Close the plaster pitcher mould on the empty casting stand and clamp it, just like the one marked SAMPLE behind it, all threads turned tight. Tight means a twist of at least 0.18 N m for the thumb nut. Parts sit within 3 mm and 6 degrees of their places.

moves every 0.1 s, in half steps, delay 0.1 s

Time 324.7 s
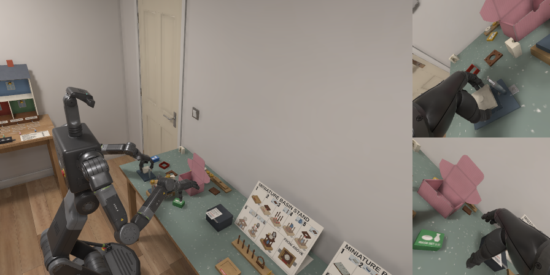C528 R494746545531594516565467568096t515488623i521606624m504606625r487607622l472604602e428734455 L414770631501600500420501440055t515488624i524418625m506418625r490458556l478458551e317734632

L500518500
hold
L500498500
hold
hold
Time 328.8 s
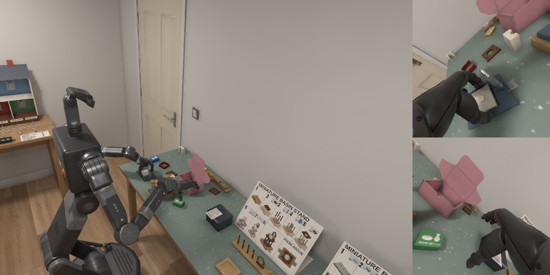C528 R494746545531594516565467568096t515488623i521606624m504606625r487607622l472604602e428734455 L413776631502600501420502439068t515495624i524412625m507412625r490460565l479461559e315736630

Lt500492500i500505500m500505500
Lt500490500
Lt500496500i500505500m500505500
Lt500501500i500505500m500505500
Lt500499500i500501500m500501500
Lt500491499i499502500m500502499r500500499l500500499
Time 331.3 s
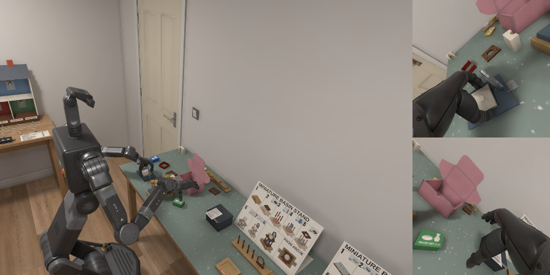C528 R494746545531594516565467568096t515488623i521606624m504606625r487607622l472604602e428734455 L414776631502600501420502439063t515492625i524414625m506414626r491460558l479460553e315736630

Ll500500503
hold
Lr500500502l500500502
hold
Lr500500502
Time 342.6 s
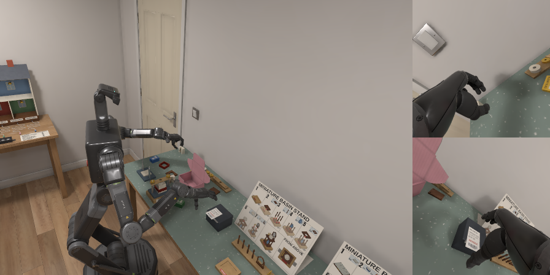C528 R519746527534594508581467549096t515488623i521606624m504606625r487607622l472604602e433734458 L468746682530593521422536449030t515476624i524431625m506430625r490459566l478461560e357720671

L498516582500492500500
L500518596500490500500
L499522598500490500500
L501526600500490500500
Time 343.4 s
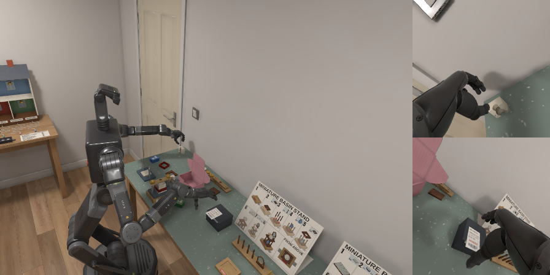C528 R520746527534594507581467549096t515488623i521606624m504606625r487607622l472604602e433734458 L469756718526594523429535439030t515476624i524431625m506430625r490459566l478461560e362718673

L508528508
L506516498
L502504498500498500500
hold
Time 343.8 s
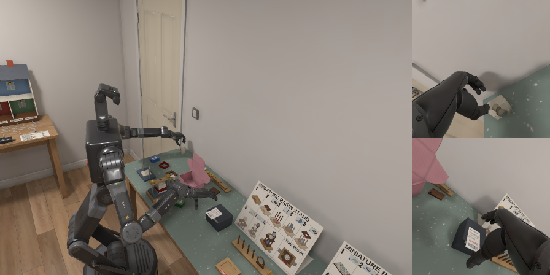C528 R520746527534594507581467549096t515488623i521606624m504606625r487607622l472604602e433734458 L470763722526594523430534437030t515476624i524431625m506430625r490459566l478461560e366720671

hold
hold
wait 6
L504510492
L508520488
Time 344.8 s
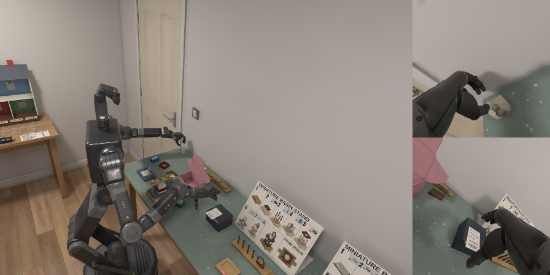C528 R520746527534594507581467549096t515488623i521606624m504606625r487607622l472604602e433734458 L470763722525594523431534436030t515476624i524431625m506430625r490459566l478461560e366720671

L510526486
L506522492
L502520496
L500518498
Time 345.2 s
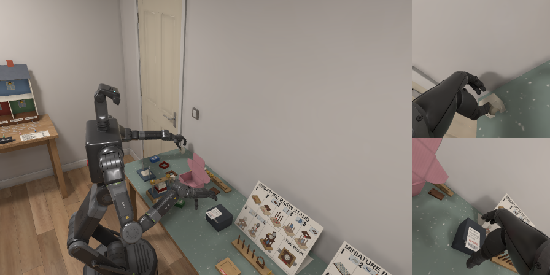C528 R520746527534594507581467549096t515488623i521606624m504606625r487607622l472604602e433734458 L472768720525594523431534436030t515476624i524431625m506430625r490459566l478461560e368723669

L500518498
L498518498e502500500
L498510500e500498502
hold
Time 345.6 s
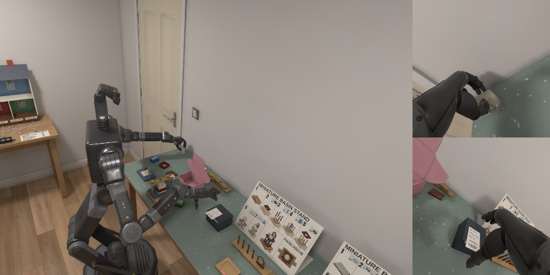C528 R520746527534594507581467549096t515488623i521606624m504606625r487607622l472604602e433734458 L472772719525594523431534436030t515476624i524431625m506430625r490459566l478461560e369724668

L500498500
L500498498t500497500i500503500m500502500
Lt500492500i500508500m500508500
Lt500493500i500506500m500506500
Lt500495499i500502499m500502499l500500499
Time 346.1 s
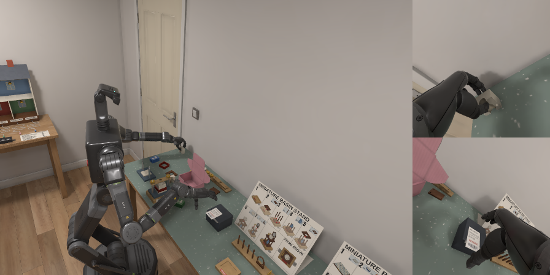C528 R520746527534594507581467549096t515488623i521606624m504606625r487607622l472604602e433734458 L472772720525594523431534436021t515471624i524436626m506435625r490459566l478461560e369724668

Lt500499500i500502500m500501500
Lt500497500i500504500m500504500
Li500504501m500504501
Lt500501500i500504500m500505500
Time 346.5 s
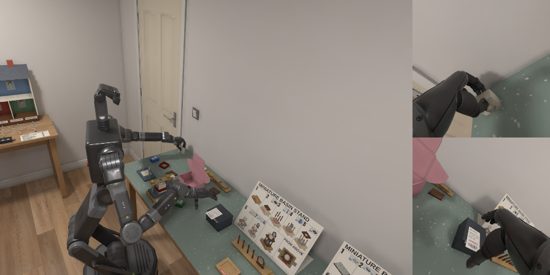C528 R520746527534594507581467549096t515488623i521606624m504606625r487607622l472604602e433734458 L472772720525594523431534436015t515469624i524439626m506438625r490459566l478461559e369724668

Lt500496499i499502499m500501499
Lt501490497i499504498m500503498r500500498l501499498
Lt502484495i499505497m499504497r500500497
Li499506498l501499497
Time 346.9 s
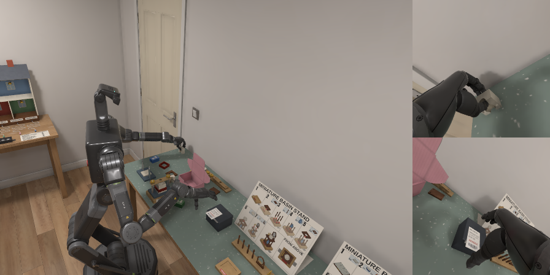C528 R520746527534594507581467549096t515488623i521606624m504606625r487607622l472604602e433734458 L472772720525594523431534436013t515468624i523440625m507439625r490459565l479461558e369724668

Li499507498m500506498r500500497
Lr500500497l500500498
Lt501488496l500500498
Lr499500497l500500498
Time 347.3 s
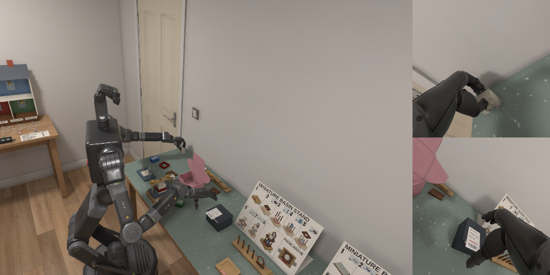C528 R520746527534594507581467549096t515488623i521606624m504606625r487607622l472604602e433734458 L472772720525594523431534436012t515467624i524440625m507440625r491459561l479460555e369724668

hold
R500496500 L500496498t501487496r500499497l500499498
R498480500 L500480498
R498456500 L498460496500502500500
R498428500 L492442482502506500500r500499498l500499498
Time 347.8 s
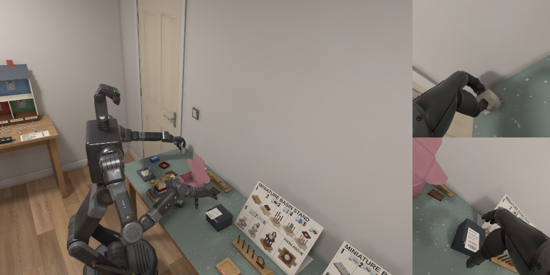C528 R520743528534594508581467549096t515488623i521606624m504606625r487607622l472604602e433734458 L472770719525594523431534436012t515467624i524440625m507440625r490459558l479459552e369724668

R496408500 L488434460502510500500
R494406500 L488438436502512500500
R496414500 L492444418502514500500
R498436500 L496452408502514500500
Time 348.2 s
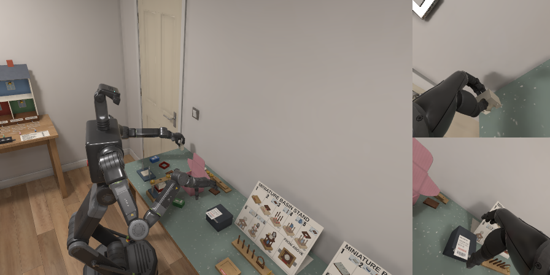C528 R519726528534594507581467549096t515488623i521606624m504606625r487607622l472604602e441729458 L470758710527594523427535442012t515467624i524441625m507440625r490458556l478458551e362720672

R498456500 L498456404502514500500
R498478500 L501460402500514500500
L500462404500514500500e496498502
L501464402498514500500e502498500
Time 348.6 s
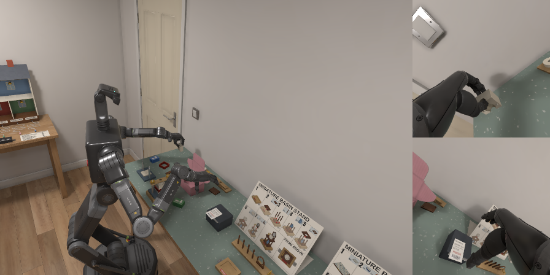C528 R519718528534594507581467549096t515488623i521606624m504606625r487607622l472604602e447725459 L470749691529593521421536450012t515467624i524441625m507440625r490458556l478458551e358720672

L500466404498514500500e508502498
L502466404498514500500
L502468404498514502500
L502472414498512500500
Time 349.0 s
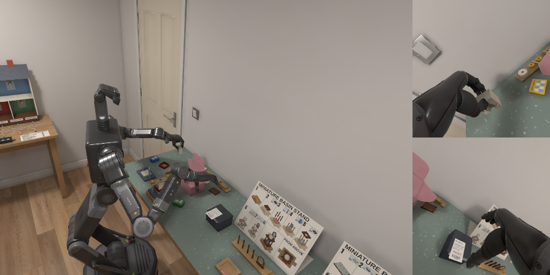C528 R519718528534594507581467549096t515488623i521606624m504606625r487607622l472604602e447725459 L471743671531593518417536457012t515467624i524441625m507440625r490458556l478458551e359721671

L502476426498512500500
L500484448500508500500
L500488466500506500500
L500494482
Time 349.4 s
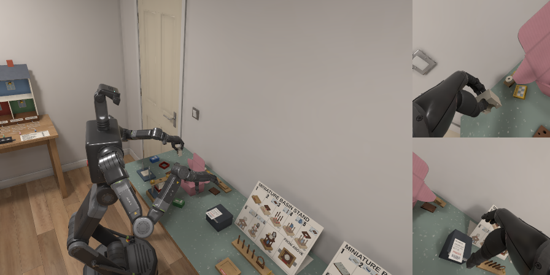C528 R519718528534594508581467549096t515488623i521606624m504606625r487607622l472604602e447725459 L471739657532593515414536463012t515467624i524441625m507440625r490458556l478458551e363723669

L500496494
hold
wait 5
B499499503
B496498513
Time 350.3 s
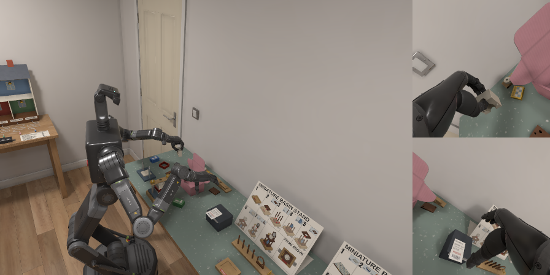C528 R519718528534594508581467549096t515488623i521606624m504606625r487607622l472604602e447725459 L471738656532593515414535464012t515467624i524441625m507440625r490458556l478458551e364724669

R498498498 B492495528
B487492543
B483489556
B480487566
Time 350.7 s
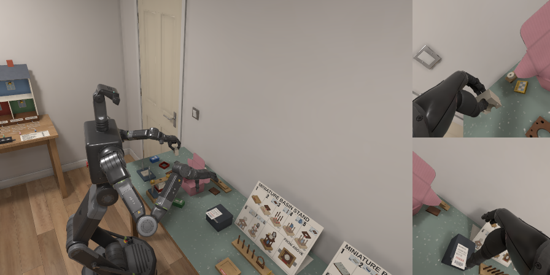C528 R518718536533594510577467555096t515488623i521606624m504606625r487607622l472604602e451725461 L462739660531594517416535458012t515467624i524441625m507440625r490458556l478458551e353724664

L498496496 B478486572
R500500498 B477485576
B478485575
B479486573
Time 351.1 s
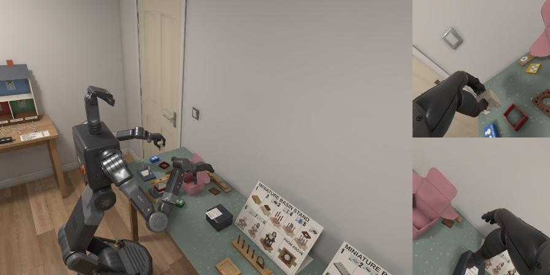C528 R513718555531594516564467569096t515488623i521606624m504606625r487607622l472604602e462725468 L433738665527593523427536442012t515467624i524441625m507440625r490458556l478458551e326724648

B481487567
B484489556
B487492544
B491495531
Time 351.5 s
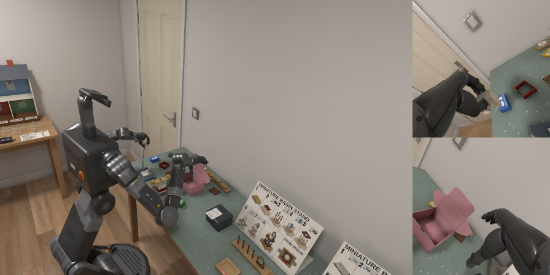C528 R504718572527594522550467580096t515488623i521606624m504606625r487607622l472604602e472725478 L405738664523593528439536429012t515467624i524441625m507440625r490458556l478458551e303724628

B495497516
hold
hold
hold
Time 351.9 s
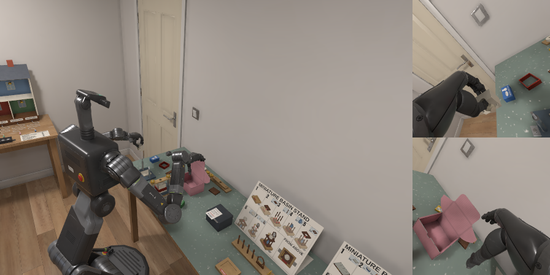C528 R501718577526594524545467583096t515488623i521606624m504606625r487607622l472604602e474725481 L396738663521593529444536425012t515467624i524441625m507440625r490458556l478458551e297724620

hold
hold
L508488484500502500500
L520480468500506500500
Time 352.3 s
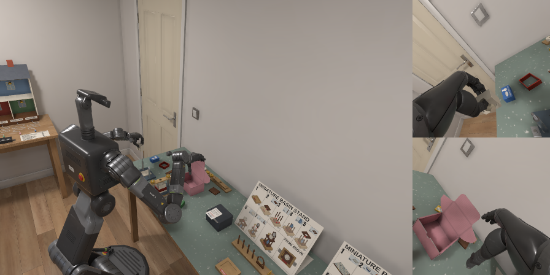C528 R502718577526594523545467583096t515488623i521606624m504606625r487607622l472604602e474725481 L397738664521594529443535425012t515467624i524441625m507440625r490458556l478458551e297724621

L536472446500512500500
L546472430498514500500
L554482416498516500500
L554500414498516500500
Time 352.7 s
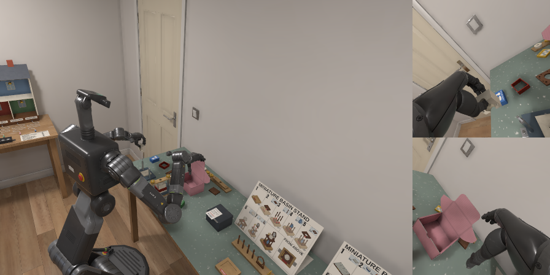C528 R502718577526594523545467583096t515488623i521606624m504606625r487607622l472604602e474725481 L403734654523594527439535429012t515467624i524441625m507440625r490458556l478458551e303726622

L550532422498516500500
L540560436500516500500e516528474
L528586456500516500500
L516596474500516500500
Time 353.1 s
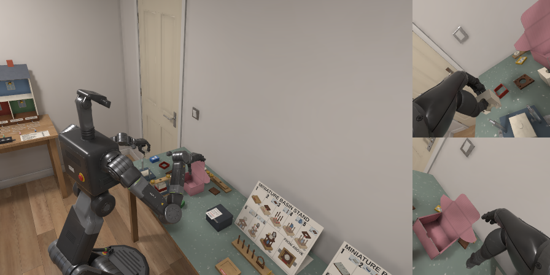C528 R502718577525594523545467583096t515488623i521606624m504606625r487607622l472604602e474725481 L414740638525594523431534436012t515467624i524441625m507440625r490458556l478458551e311732618

L506594488498514500500
L500582496
L498560500500504498500
L498540500
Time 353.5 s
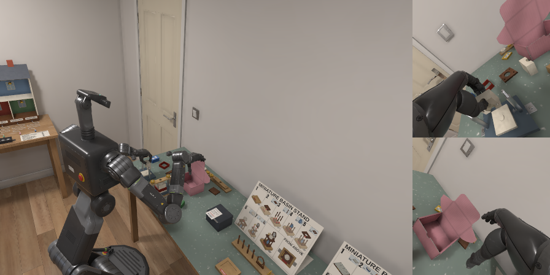C528 R502718577526594524545467583096t515488623i521606624m504606625r487607622l472604602e474725481 L416758634527594521425534443012t515467624i524441625m507440625r490458556l478458551e307736612

L498520500
L498506500
hold
hold
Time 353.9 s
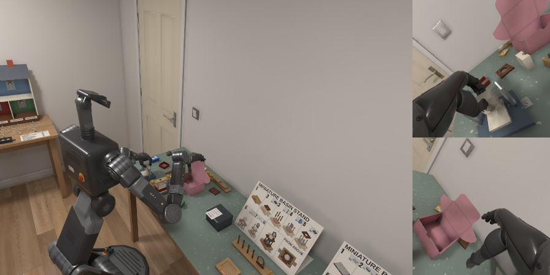C528 R502718577526594524545467583096t515488623i521606624m504606625r487607622l472604602e474725481 L416764634528594521425535443012t515467624i524441625m507440625r490458556l478458551e306737610

hold
hold
L498498502
Lt502487496i499506498m499506497r499499500
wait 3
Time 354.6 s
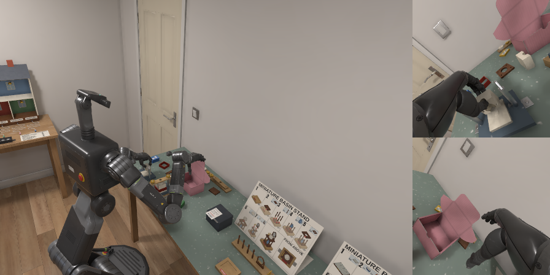C528 R502718577526594524545467583096t515488623i521606624m504606625r487607622l472604602e474725481 L416764634528594521425535443011t515467624i524441625m506440624r490457556l478458551e306737610

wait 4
L500498500
L500498500498500502500
hold
L500498500498502504500
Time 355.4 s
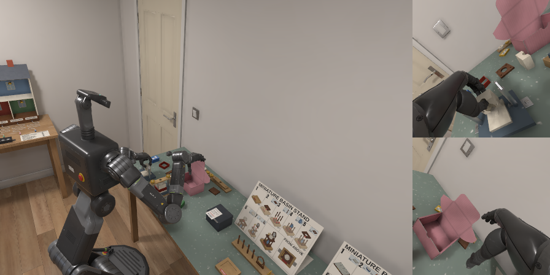C528 R502718577526594524545467583096t515488623i521606624m504606625r487607622l472604602e474725481 L416764634527594520425534443011t515467624i524441625m506441624r490457556l478458551e306737610

L500500500498502504500
L498500502496500502500
L498500500496500502500
hold
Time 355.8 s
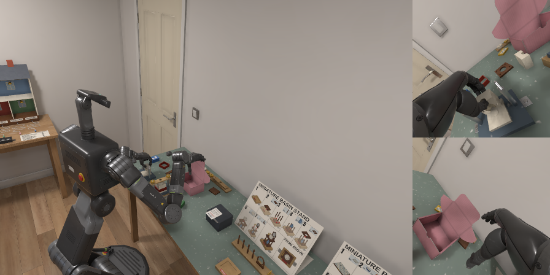C528 R502718577526594524545467583096t515488623i521606624m504606625r487607622l472604602e474725481 L416764634525595518424531443011t515467624i524441625m506441624r490457556l478458551e307736611

L500498500498502504500t501487496m500504498
hold
L500498502496502502500
L498500500496500502500
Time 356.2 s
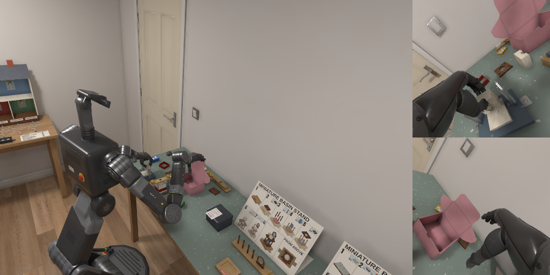C528 R502718577526594524545467583096t515488623i521606624m504606625r487607622l472604602e474725481 L417764634523596516423529443012t515467624i524441625m506440624r490457556l478458551e308736612

L498500500498500504500
L500500498498502504500
L500498500498502502500
L500498502496500502500
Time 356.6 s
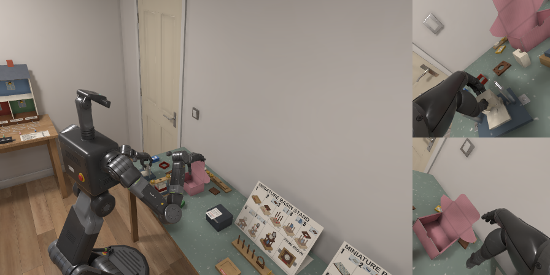C528 R502718577526594524545467583096t515488623i521606624m504606625r487607622l472604602e474725481 L417765634521597514422525443012t515467624i524441625m506440624r490457556l478458551e308735613

hold
L500502500
L498506500
L498508498
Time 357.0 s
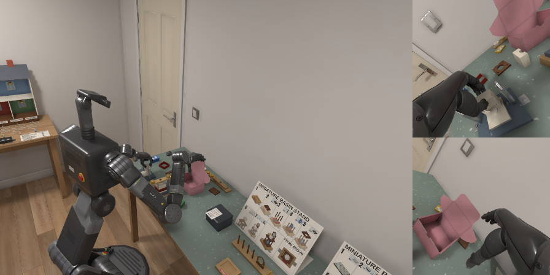C528 R502718577526594524545467583096t515488623i521606624m504606625r487607622l472604602e474725481 L417765634520597513422524443012t515467624i524441625m506440624r490457556l478458551e309735614

L498508500
L498506500
hold
L500500500
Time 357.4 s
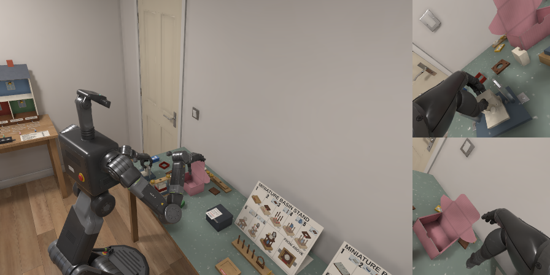C528 R502718577526594524545467583096t515488623i521606624m504606625r487607622l472604602e474725481 L417767634520597513422524443012t515467624i524441625m506440624r490457556l478458551e309735613

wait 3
Lt501493498i500503499m500503499
Lt500499500i500501500m500501500
L498498500t500501500i500499500m500499500
Lt500501500i500498500m500498500
Lt500502500i500498500m500497500
Lt500502500i500497500m500497500
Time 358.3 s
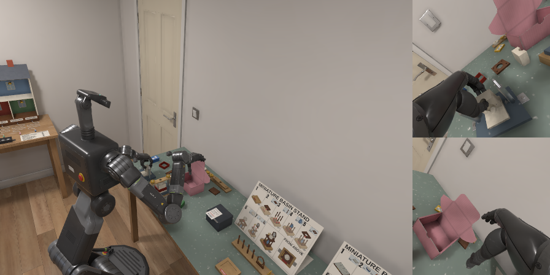C528 R502718577526594524545467583096t515488623i521606624m504606625r487607622l472604602e474725481 L417767634520597513422524443015t515469624i524439625m507438624r490457556l478458551e309735613

Lt500504500i500496500m500497500
Li500496500m500497500r500501504l500501503
Li500497500
Li500498500m500498501r500502507l501502506
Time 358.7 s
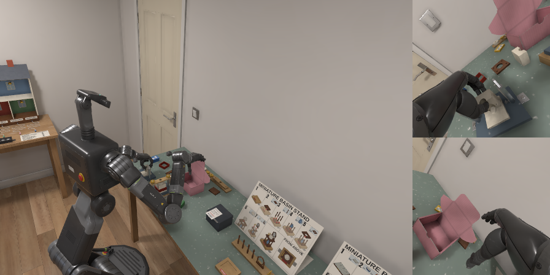C528 R502718577526594524545467583096t515488623i521606624m504606625r487607622l472604602e474725481 L417767634520597513422524443023t515473624i524435625m507435624r490458558l478459552e309735613

Lt500501500l500501504
Lr500499503l500500503
Lr500500502l500500502
Lr500500502
Lr500501502
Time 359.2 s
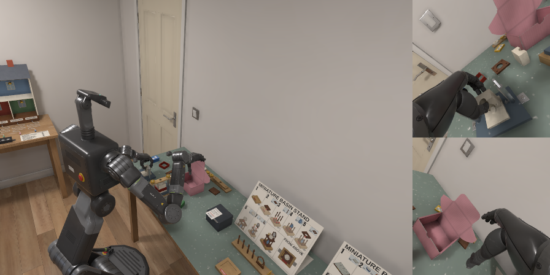C528 R502718577526594524545467583096t515488623i521606624m504606625r487607622l472604602e474725481 L417767634520597513422524443025t515474624i524433625m507433625r490459564l478460558e309735613

Rm500499500 Ll501500501
Ri498500500m500488501r500493501l500499501
Ri496500500m500457488r500467498l502482507 Lr500500501l501500501
Ri495500500m501442464r502438474l505451500
Rm502455454r502445453l507437474
Ri498500500m502479465r503468452l505456454
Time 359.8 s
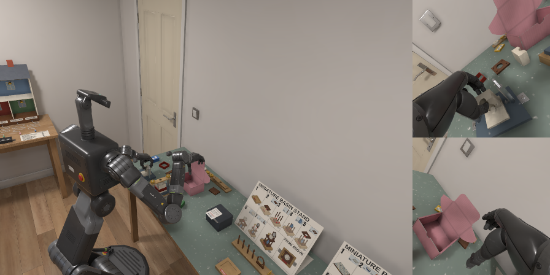C528 R502718577526594524545467583082t515488623i517606624m504564613r487571618l474583609e474725481 L417767634520597513422524443025t515474624i524433625m507433625r490459566l479461559e309735613

Rm501495485l503483458
Rm501498493r500499491l500499480
Rm500500495r500500497l501500497
R494500506500502500500t500505501i500495501r500501495l500501498 L498490500
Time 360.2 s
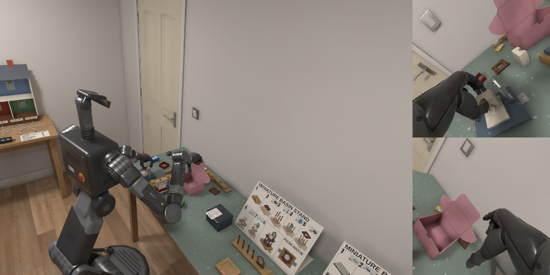C528 R502718577526594524545467583072t515488623i516605624m506543578r490539571l478538562e474725481 L417767634520597513422524443025t515474624i524433625m507433625r490459566l479461559e309735613

R484506520498504502500t500510501i500490501 L498470500e504488516
R472514540496508504500t500512501i500489501 L494444506502500500500
R458524560494514508500t500513500i500487500 L484420516506496500500
R448532572496516508500t500508501i500492501l501500499 L470414532508494500500
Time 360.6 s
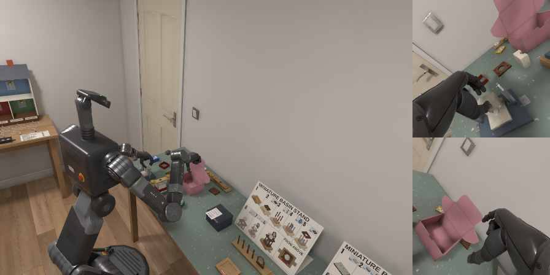C528 R499720580525594522548469582058t515497624i516596625m506544574r490540566l478539560e474727486 L416761635520597513422524443025t515474624i524433625m507433625r490459566l479461559e309733616

R442536576498518508500t500502500i500498500l501500500 L452420550510492498500
R442540576500518508500t500504500i500497500 L438436564510492498500
R440540574502518508500t500515499i500486499m500500498r500500498l500500499 L428452570508494500500
R440544572502518508500t499500500i500499500m500499500r501500500l500499500 L424466576508494502500
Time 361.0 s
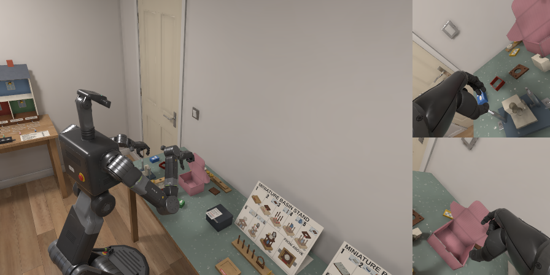C528 R488728596521596517560474576047t515504625i516589625m506544574r490540566l479539560e468733505 L408746644520596521425529441025t515474624i524433625m507433625r490459566l479461559e302726621

R440548570500518508500t500498500m500500501r500500501 L424478580508492502500e428436512
R442554568494518510500m500500501r500500501l500500501 L428492578508492502500
R442558564486520510500e470492574 L436506568506494502500
R444562558480520508500e474482576 L448518552506494500500
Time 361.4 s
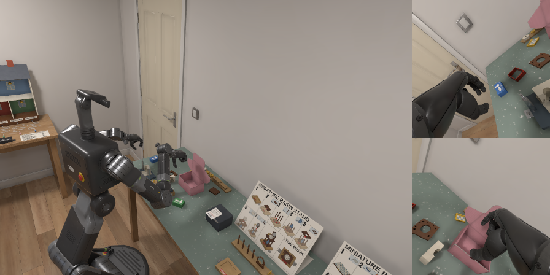C528 R475738610517598513571479567043t515507625i516587625m506543574r490540566l479539560e457737520 L392741661518595527428531439025t515474624i524433625m507433625r490459566l479461559e288714624

R450568548476520506500e464484574 L468524532
R456572534474518506500 L486520514504498500500
R464572516478518506500 L496510502
R476560500484514504500
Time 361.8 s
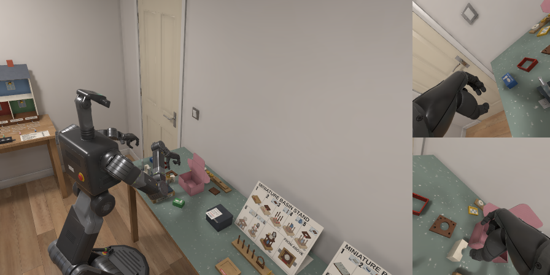C528 R464753620512599495581493559044t515506625i516588625m506544574r490540566l478539560e450734535 L384745669517594530429533438025t515474624i524433625m507433625r490459566l479461559e282710622

R486546488490510502500
R496526488
R500510492498502500500
hold
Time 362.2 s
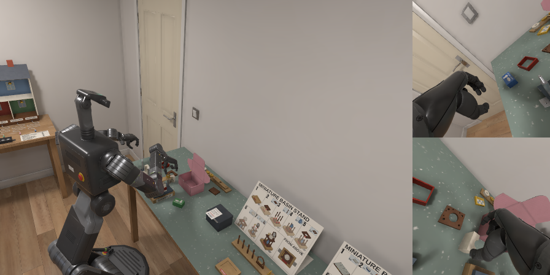C528 R461763620510598485585499553044t515506625i516588625m506544574r490540566l478539560e445735537 L384746669517594530429533438025t515474624i524433625m507433625r490459566l479461559e282710621

hold
R500498498
hold
hold
R500498496 L502498494
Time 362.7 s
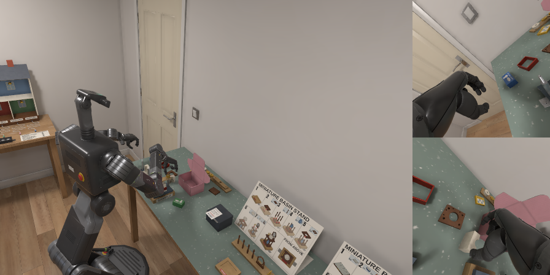C528 R461763619510598485585500553044t515506625i516588625m506544574r490540566l478539560e445735537 L384746669517594530429533438025t515474624i524433625m507433625r490459566l479461559e282710621

hold
hold
L502496498
hold
hold
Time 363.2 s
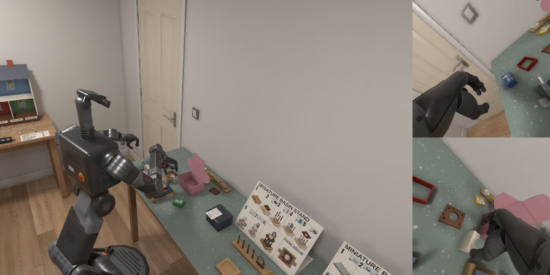C528 R461763619510598485585500553044t515506625i516588625m506544574r490540566l478539560e445735537 L384746669517594530429533438025t515474624i524433625m507433625r490459566l479461559e282710621

hold
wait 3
R500512486502500502500
R500526478
R500532480
